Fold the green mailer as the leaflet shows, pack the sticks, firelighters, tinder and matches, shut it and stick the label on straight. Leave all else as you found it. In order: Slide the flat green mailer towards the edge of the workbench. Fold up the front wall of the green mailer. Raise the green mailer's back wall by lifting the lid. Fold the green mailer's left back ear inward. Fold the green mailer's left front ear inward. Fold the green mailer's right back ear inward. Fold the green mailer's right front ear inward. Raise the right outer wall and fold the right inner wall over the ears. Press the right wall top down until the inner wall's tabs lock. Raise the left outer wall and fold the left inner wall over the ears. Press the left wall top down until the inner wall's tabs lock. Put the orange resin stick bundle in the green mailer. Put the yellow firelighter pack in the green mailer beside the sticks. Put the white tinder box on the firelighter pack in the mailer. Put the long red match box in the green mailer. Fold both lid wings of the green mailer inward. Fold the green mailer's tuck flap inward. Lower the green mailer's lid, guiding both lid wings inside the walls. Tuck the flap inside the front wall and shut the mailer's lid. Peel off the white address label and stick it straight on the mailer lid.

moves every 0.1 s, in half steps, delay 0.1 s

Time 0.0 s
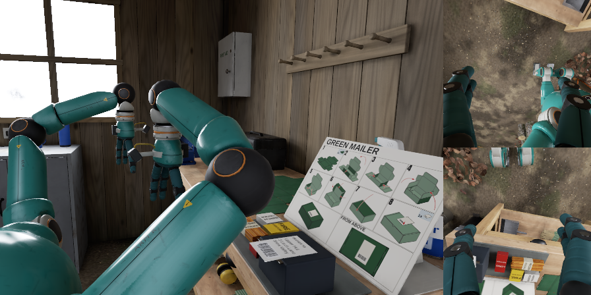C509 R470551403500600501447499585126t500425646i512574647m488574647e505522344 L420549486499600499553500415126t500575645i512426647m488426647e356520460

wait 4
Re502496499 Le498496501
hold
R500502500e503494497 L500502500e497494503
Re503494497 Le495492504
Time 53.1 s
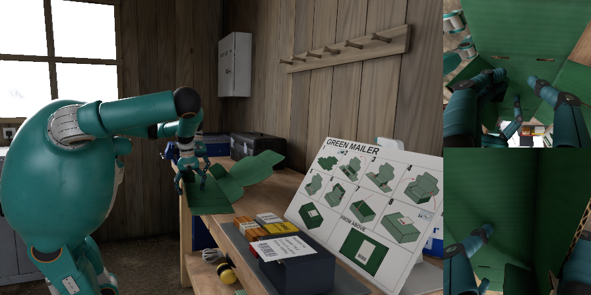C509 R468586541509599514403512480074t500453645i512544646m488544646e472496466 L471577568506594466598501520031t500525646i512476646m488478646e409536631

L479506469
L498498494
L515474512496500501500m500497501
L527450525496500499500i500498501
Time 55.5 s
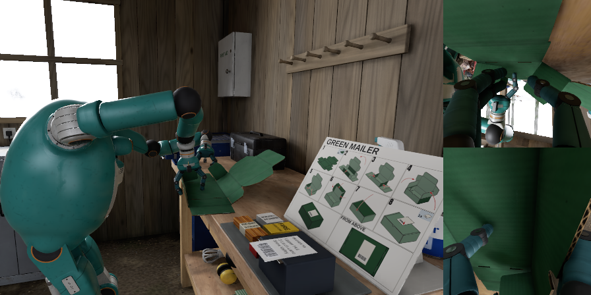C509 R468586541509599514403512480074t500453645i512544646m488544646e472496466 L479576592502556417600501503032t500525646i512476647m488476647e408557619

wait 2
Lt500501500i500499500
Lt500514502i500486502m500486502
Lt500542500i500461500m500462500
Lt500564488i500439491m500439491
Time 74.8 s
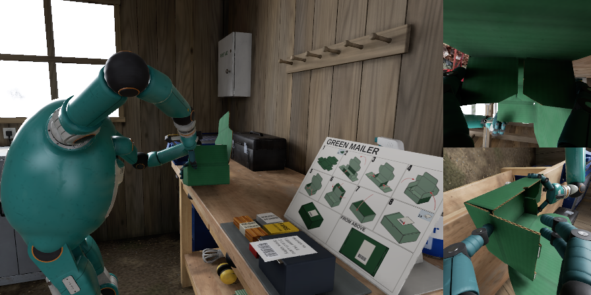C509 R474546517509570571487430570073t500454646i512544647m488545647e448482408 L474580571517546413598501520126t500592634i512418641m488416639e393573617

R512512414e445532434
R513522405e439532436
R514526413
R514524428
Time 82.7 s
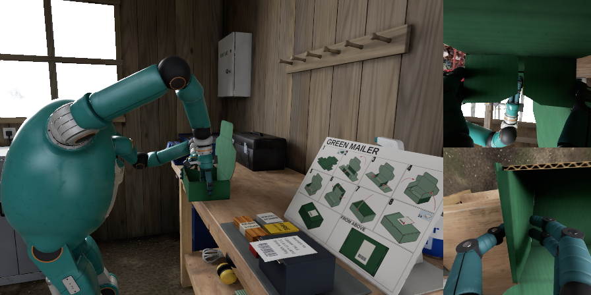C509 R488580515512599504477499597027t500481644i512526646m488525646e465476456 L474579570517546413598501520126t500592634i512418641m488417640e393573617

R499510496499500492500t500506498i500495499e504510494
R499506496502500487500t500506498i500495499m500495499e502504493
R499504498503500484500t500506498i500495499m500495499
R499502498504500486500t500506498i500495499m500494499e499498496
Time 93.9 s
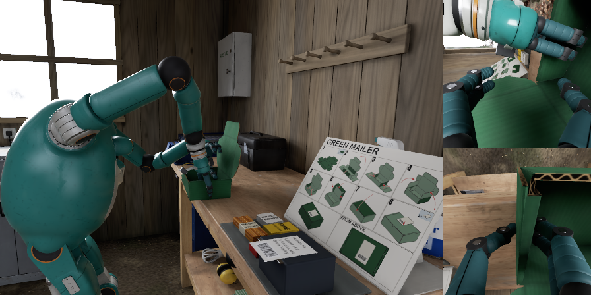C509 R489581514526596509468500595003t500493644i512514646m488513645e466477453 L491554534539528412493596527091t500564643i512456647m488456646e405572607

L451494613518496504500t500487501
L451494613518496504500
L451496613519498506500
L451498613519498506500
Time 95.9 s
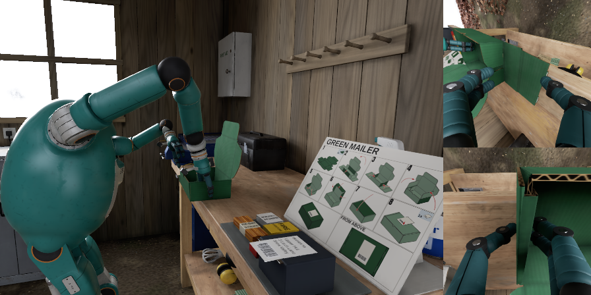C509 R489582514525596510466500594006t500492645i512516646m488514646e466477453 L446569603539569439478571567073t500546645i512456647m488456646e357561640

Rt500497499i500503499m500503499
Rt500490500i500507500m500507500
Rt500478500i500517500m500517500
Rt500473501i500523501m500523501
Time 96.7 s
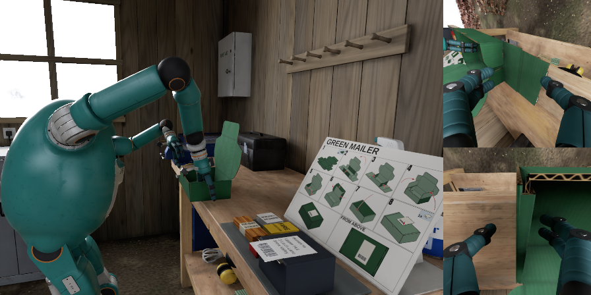C509 R489582514525596510466500594070t500456646i512544647m488543647e466477453 L447569603539569439478571567073t500546645i512456647m488456646e357561640

hold
hold
R498500501498500501500
R499500504497500503500
R501500508498500507500
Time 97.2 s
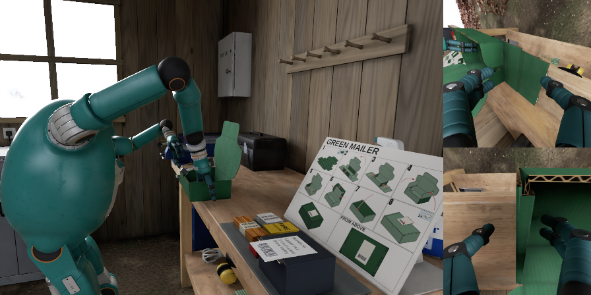C509 R489582515524597508466500594072t500455646i512544647m488544646e466477453 L447569603539569439478571567073t500546645i512456647m488456646e357561640

R499502511496502508500
R499502509496502508500
R499500509497502505500
R499500509497502505500
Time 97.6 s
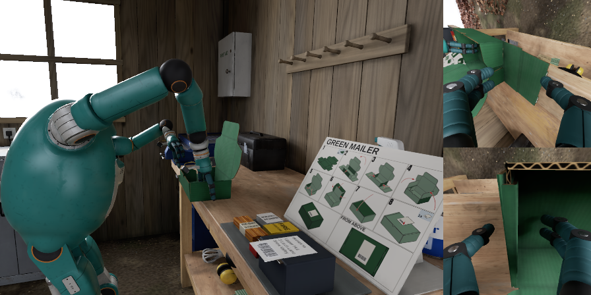C509 R488582516520598506467501594072t500455646i512544647m488544646e466478455 L447569603539569439478571567073t500546645i512456647m488456646e357561640

R501500508496500508500
R499502509496500508500
R499502509497502505500
R499500509497502505500
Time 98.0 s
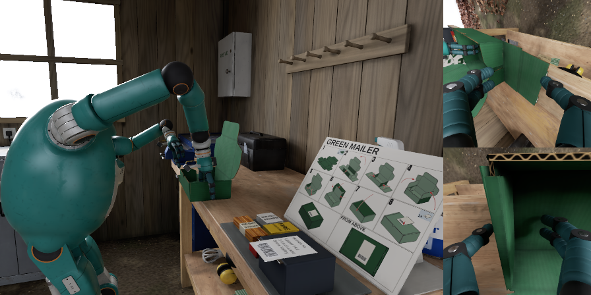C509 R488582518515599503468502595072t500455646i512544647m488544646e467480458 L447569603539569439478571567073t500546645i512456647m488456646e357561640

R501500510498502507500
R501502508496502508500
R501502508496502508500
R499502509498502507500
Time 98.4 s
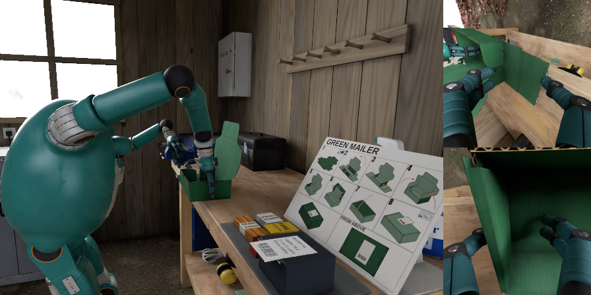C509 R488582520509600500469502595072t500455646i512544647m488544646e468482460 L447569603539569439478571567073t500546645i512456647m488456646e357561640

R499502509497502505500
R499500509496502506500
R499500509496502508500
R500504506
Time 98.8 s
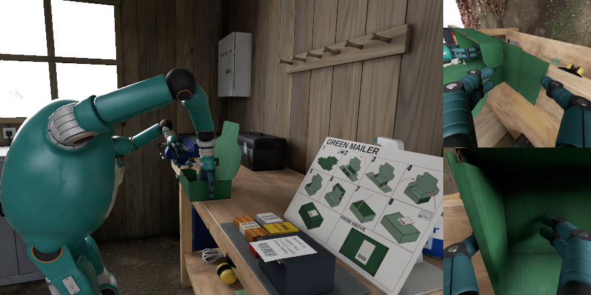C509 R488582522505600498471503595072t500455646i512544647m488544646e469483462 L447569603539569439478571567073t500546645i512456647m488456646e357561640

R501510502
R501512502
R500512500
R499514498498500501500
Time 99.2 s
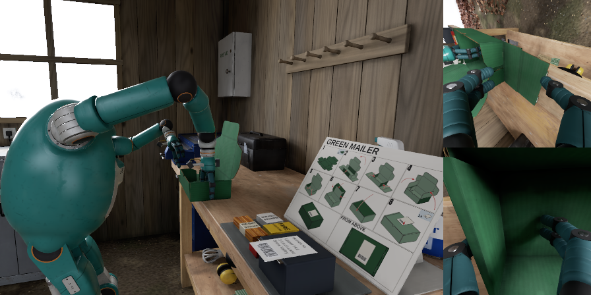C509 R487584523504600498471503596072t500455646i512543646m488544646e469485463 L446569603539569439478571567073t500546645i512456647m488456646e357561640

R501518497
R501520497i500502501
R501520496
Ri500503502m500502501
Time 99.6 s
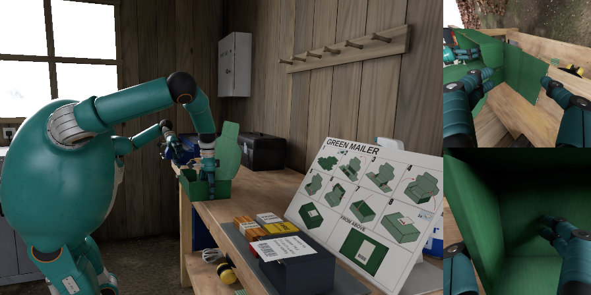C509 R487584523503600500470501596071t500454646i512542645m488543646e470486463 L446569602539569439478571567073t500546645i512456647m488456646e357561640

Ri500504502
Rm500503502
Rt500501500 L501514502
Ri500505503 L499548509500502500500
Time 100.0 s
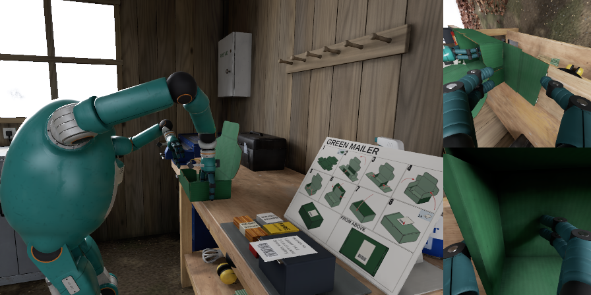C509 R488584523503600500470501595072t500454646i512543646m488543646e470486462 L446570603539569439478571567073t500546645i512456647m488456646e357562640

Ri500505502 L497568509500504500500
Rm500503501 L499562504
Ri500506502 L503548497
Rm500504501 L506534487
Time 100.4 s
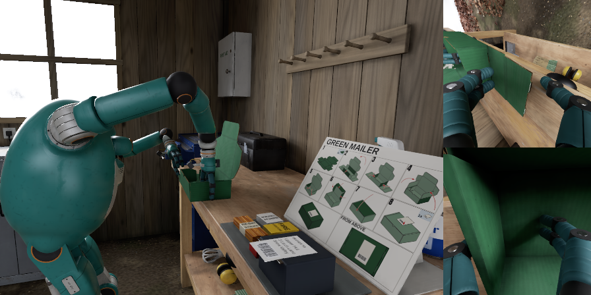C509 R488584523502600500470500595071t500454646i512543646m488543647e470486462 L446583603538569438479571567073t500546645i512456647m488456646e354567636

L506522481
Ri500507502 L508510474
L511502471
Rm500504500 L512496473
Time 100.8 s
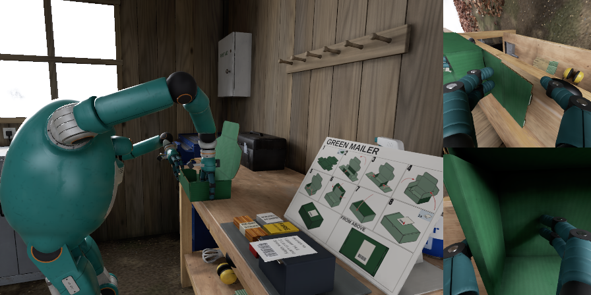C509 R488584523502600500470500595072t500455646i512543647m488544647e470486462 L447587598538569439479571567073t500546645i512456647m488456646e355569634

Ri500508501m500505500 L508486480
L507474489
L509464497
Ri500508501 L515454501
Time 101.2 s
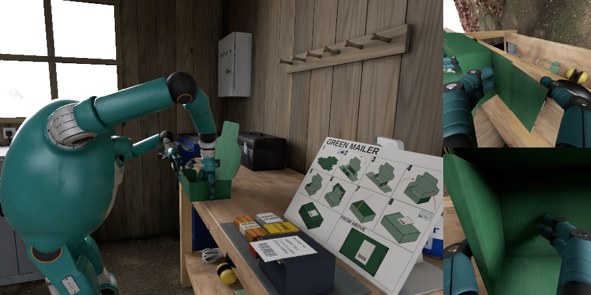C509 R488584523502600500470500595072t500455646i512543647m488545647e470486462 L448581595538569439479571567073t500546645i512456647m488456646e358568635

L523446501
Ri500508501 L528442497
L527440491
Rm500503500 L522440484
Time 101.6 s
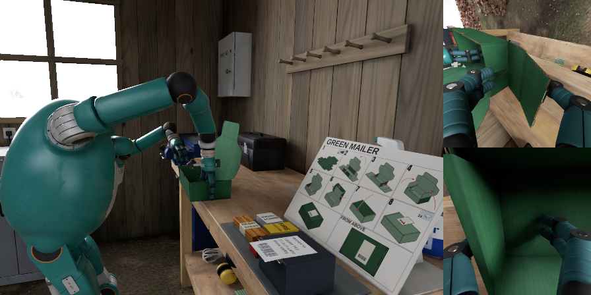C509 R488584523502600500470501595072t500455646i512544647m488545647e470486462 L453570594538569439479571567073t500546645i512456647m488456646e364564638

Ri500509501 L517442473t500499501
L515442463e546484500
Re499500521 L517446455
Rm500503500 L519452448t500497500
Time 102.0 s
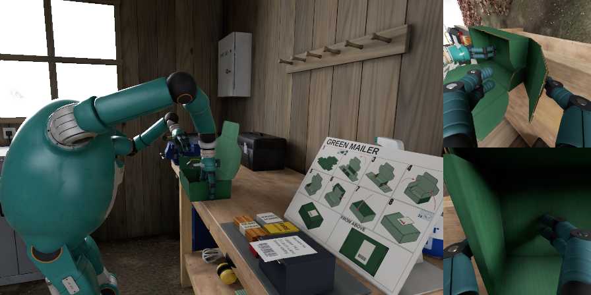C509 R488584523502600500470501595072t500455646i512544646m488545647e470485462 L457556586538569439479571567074t500547646i512456647m488456646e377558639

L519458443
Ri500509501 L520468439
L523474436t500497500
Rm500502500 L522482434
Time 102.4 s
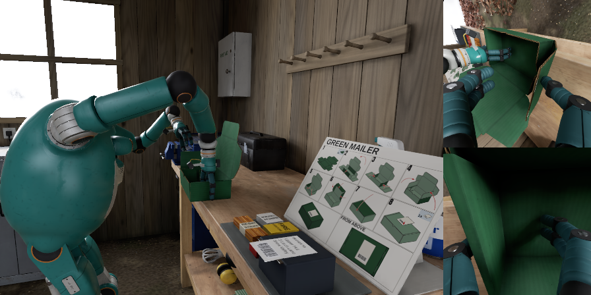C509 R488584523502600500470501595073t500455646i512544646m488545647e469485463 L460549574538570439479571567073t500546646i512456647m488456646e385555637

L518490446
L510496473t500498499
Ri500509501 L498504513
L485512562
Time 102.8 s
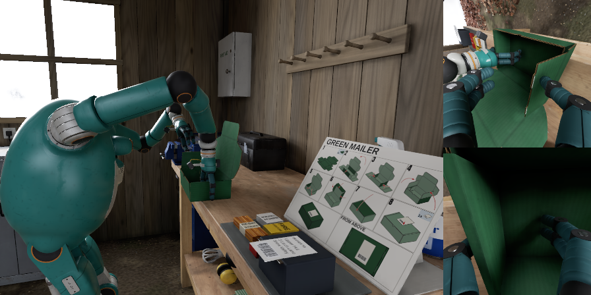C509 R488584522502600500470501595073t500455646i512544646m488545646e469485463 L463547566537569439479571567071t500544645i512456647m488456646e393553634

Rm500501500 L475518590
Ri500509501 L474524593
L480526580e442514517
Rm500501500 L485524568t500501500
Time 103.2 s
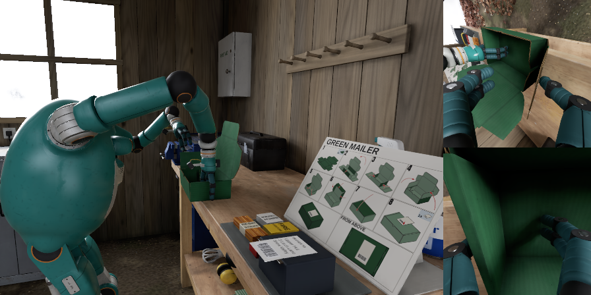C509 R488584523502600500470501595073t500455646i512544646m488545646e469485462 L457551583538569438479571567071t500544645i512456647m488456646e381555639

Ri500510502 L489514563
L493500563
L499500559501502502500
Rm500500501 L502512552
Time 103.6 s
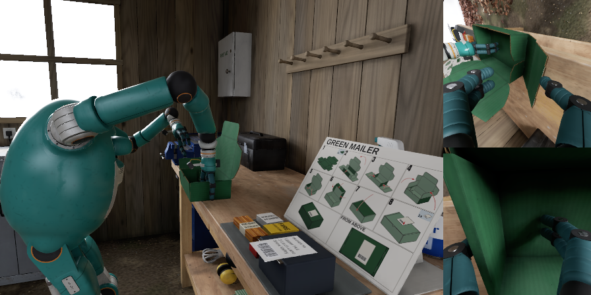C509 R488584523502600500470501595073t500455646i512544646m488545646e470485462 L455553597538569438479571567071t500544645i512456647m488456646e373555641

Rm500499501 L506530549502504506500
Rm500499500 L507546548503506508500
Ri500511501m500498500 L509556552504506507500
L511564558505506509500
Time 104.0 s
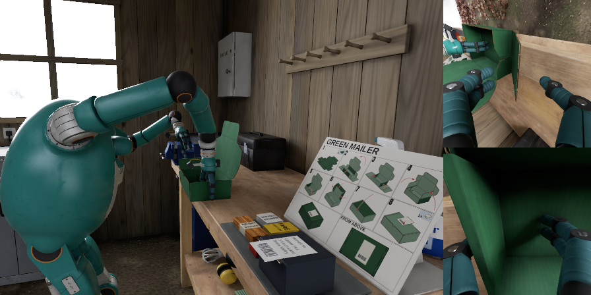C509 R488584523502600500470501595073t500455646i512544647m488546647e469485462 L455560608533571438479570569071t500544645i512456647m488456646e372554642

L510556549503506508500
L506530525501502504500
Ri500512501m500498500 L503508508
hold
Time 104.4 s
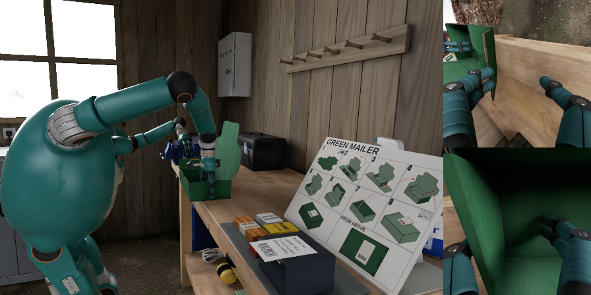C509 R488584523502600500470501595072t500455646i512544646m488545647e470485462 L456569616528573438479568570071t500545645i512456647m488456646e372555642

hold
hold
hold
Ri500512501m500498500 L505502503
hold
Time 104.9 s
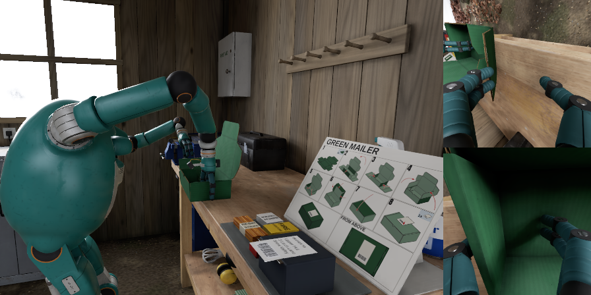C509 R488584523502600500470501595072t500455646i512544646m488545647e469485462 L456569616528573438478568571071t500545645i512456647m488456646e372554642

L503502501
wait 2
Ri500513501 L501520502
L498536501
Rm500499500 L502536493
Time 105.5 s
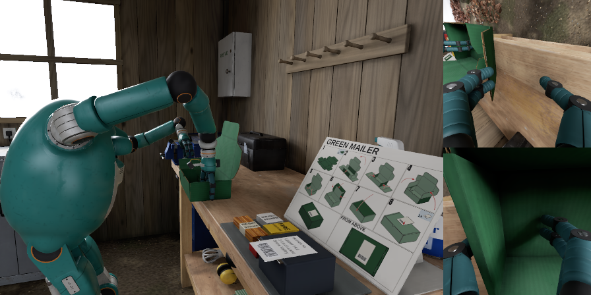C509 R488584523502600500470501595072t500455646i512544646m488544647e469485462 L456572616528573438478568570071t500545645i512456647m488456646e371556641

L507524483503500501500
L510516473
L511506469
L511494469
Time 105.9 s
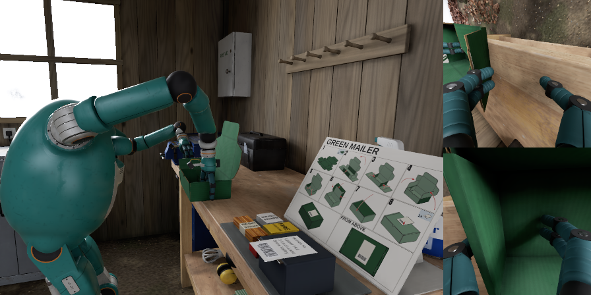C509 R488584523502600500470501595072t500455646i512544646m488544647e470485462 L457576612527574439478567571071t500545645i512456647m488456646e372558640

Rm500499500 L512482467497500499500
Rm500500501 L516474459495500497500
Rm500500501 L520472453493500498500
Rm500501500 L521472449493500498500
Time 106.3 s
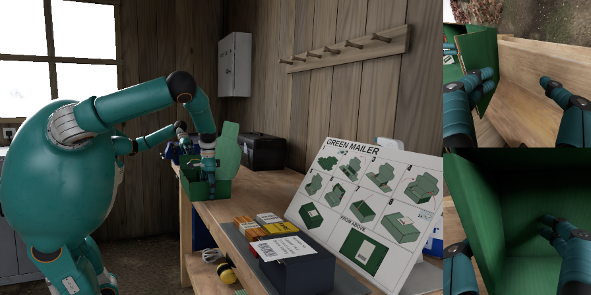C509 R488584523502600500470501595072t500455646i512544646m488544647e469485462 L460572603528573437479569570071t500545645i512456647m488456646e377559638

Ri500513501 L522472446494500500500
L521474443
L520480441i500499500
L520488439
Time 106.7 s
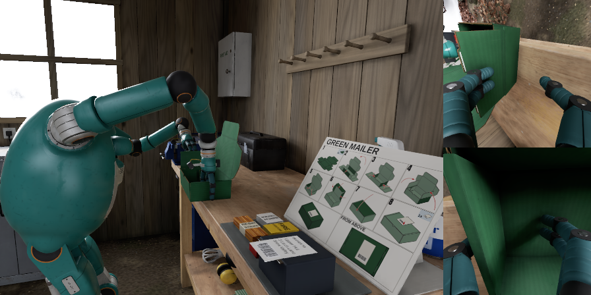C509 R488584523502600500470501595072t500455646i512544646m488544647e470485462 L464565590529570435479571567071t500545645i512457647m488456646e384559635

L521496436
L519508437i500498500
L519520443497500499500
L520532451492504501500i500496500
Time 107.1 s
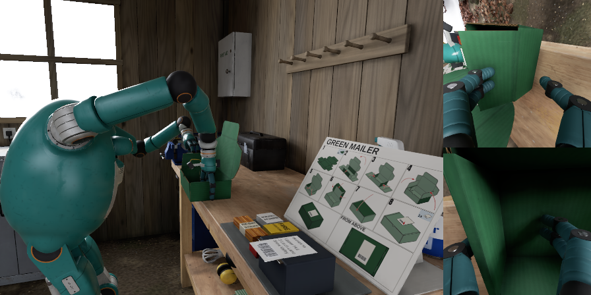C509 R488584523502600500470501595072t500455646i512544646m488544647e469485462 L468565577529570435479571567070t500545645i512459646m488456646e390561631

L519536462489506504500i500495500
L513526481492504503500
L507512496i500497500
Ri500513501 L503504501
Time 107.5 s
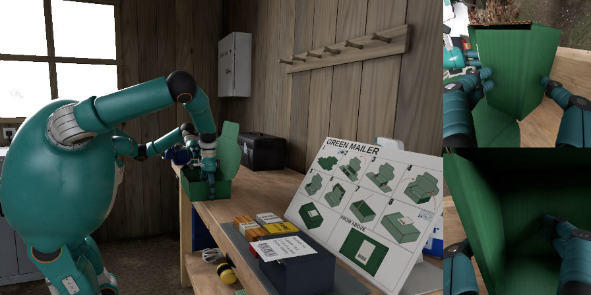C509 R488584522502600500470501595072t500455646i512544646m488544647e470485462 L471570570526566430480575563072t500545645i512454646m488456646e392564627

Rm500501500
Li500501500
Lt500495500i500504500m500505500
L504504501508502504500t500488500i500512500m500512500
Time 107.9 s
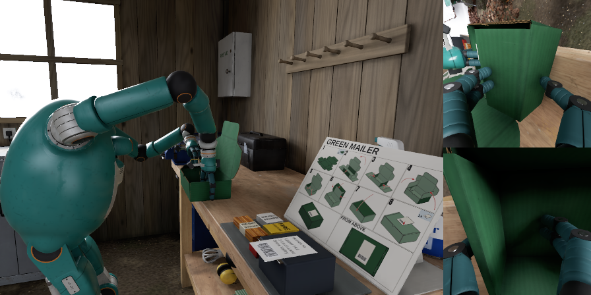C509 R488584522502600500470501595072t500455646i512544646m488544647e470485462 L471570570526566430480575563073t500544645i512453646m488455646e392564627

L505504503515502506500t500488500i500513500m500512500
L506502504521500506500t500495500i500512500m500512500
L503504503528500508500t500496500i500503500m500503500
L503506501530500509500
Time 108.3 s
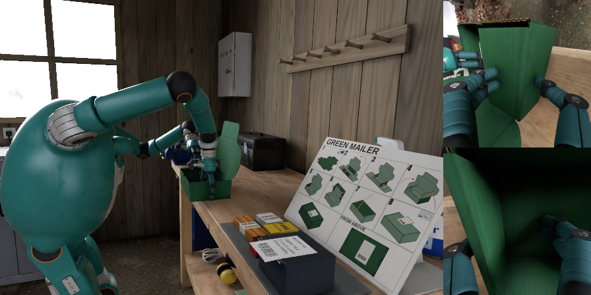C509 R488584522502600500470501595072t500455646i512544646m488544647e470485462 L472571570523575438478566572053t500535645i512463646m488465647e395561628

L502508499531500511500t500494499i500504499m500504499
L504510499533500510500
L504510499525500506500i500504500
L502506499511500503500m500503500
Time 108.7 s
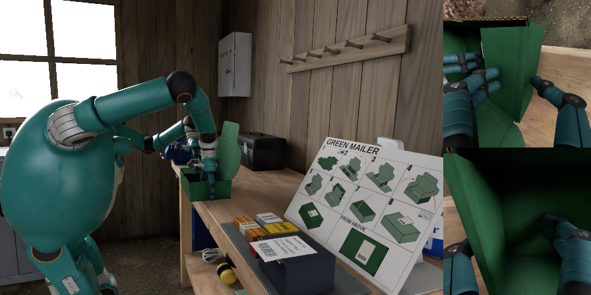C509 R488584522502600500470501595073t500455646i512545646m488544647e469485462 L472573570516590459474544586046t500529644i512466646m488467646e404553627

Lt500499500
R503502501500500500500
L503502501
R501502502i500504500
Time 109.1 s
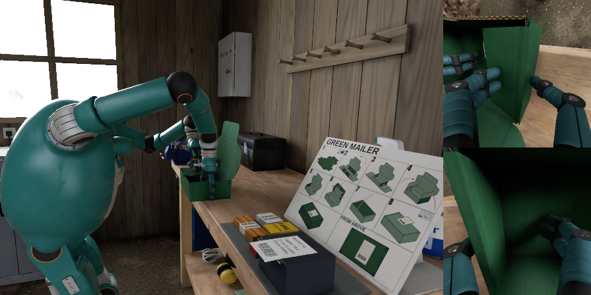C509 R488584523501600501470499595077t500455646i512554648m488545647e470486461 L472573570516590460474543586045t500528644i512466646m488467646e404552627

Ri500494500
Ri500491499 Li500501500
Ri500490499
Ri500493499
